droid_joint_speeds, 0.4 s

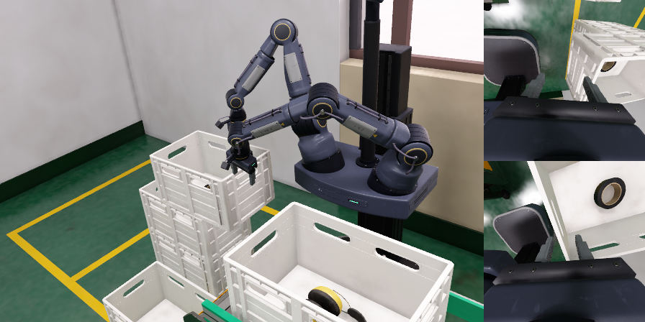R joints -7 -6 -65 126 -26 45 -30, 168 -461 829, -5 1 -100, -19 -98 0, 43. L joints -54 73 4 58 4 62 54, 320 -324 816, -24 -23 -94, 0 -97 24, 77. Torso joints 419. Camera 1352 714 1681, -62 -62 -48, -67 74 -10

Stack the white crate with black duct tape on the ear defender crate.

[0.32, -0.31, -0.06, -0.32, 0.05, 0.27, 0.07, 0.56, -0.10, -0.03, -0.01, 0.09, 0.01, -0.09, 0.10, 0.30, 0.000]
